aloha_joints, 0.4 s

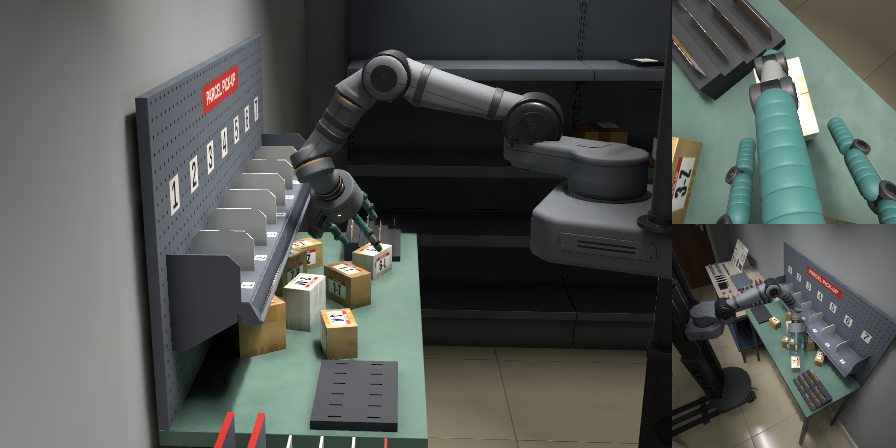R joints 19 -30 66 82 -71 73 95, 608 -173 103, -8 -71 -70, -90 -25 36, 85. Torso joints 828. Camera -175 1602 706, 42 -86 -29, -90 -43 -1
[0.327, -0.531, 1.159, 1.423, -1.236, 1.268, 1.654, 0.66, 0.828]

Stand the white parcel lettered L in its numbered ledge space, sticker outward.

[0.323, -0.539, 1.181, 1.424, -1.269, 1.276, 1.677, 0.66, 0.828]
